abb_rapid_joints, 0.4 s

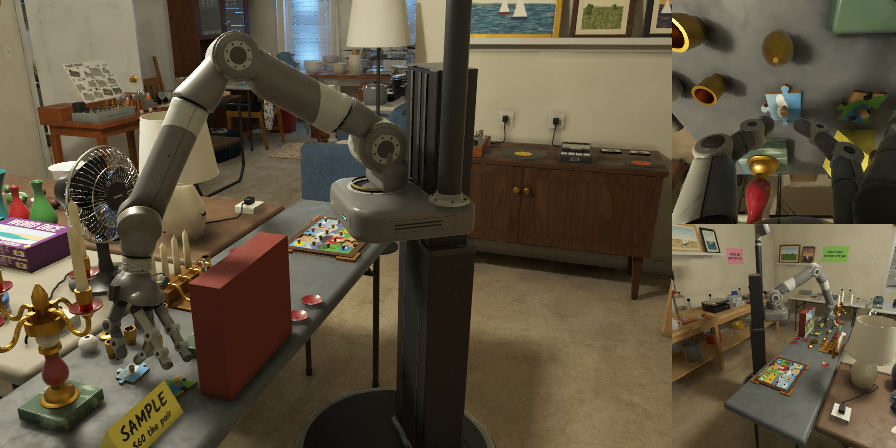R joints -1 52 15 98 -9 22 -134, 658 176 56, 18 21 -96, -77 64 0, 24, tips 0 -25 176, 30 125 157, 0 22 178, -30 125 157. Torso joints 779. Base. Camera 480 1321 722, -22 -92 -34, -97 24 -2
MoveAbsJ [-0.6,52.0,14.8,98.0,-8.6,21.8,-134.1], vmax, fine, tool0;
g_MoveTo 24.1;
Set_thumb [0.0,-24.9,175.9];
Set_index [30.3,124.9,156.6];
Set_middle [0.0,22.5,178.1];
Set_ring [-30.3,124.7,156.6];
Set_torso [778.9];
Set_base [0.0,0.0,0.0];

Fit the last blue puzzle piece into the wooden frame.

MoveAbsJ [-0.7,53.7,14.6,97.5,-8.6,20.6,-133.7], vmax, fine, tool0;
g_MoveTo 17.4;
Set_thumb [0.0,-22.6,174.8];
Set_index [30.3,123.2,158.2];
Set_middle [0.0,18.4,176.9];
Set_ring [-30.3,123.1,158.2];
Set_base [0.3,0.0,0.0];
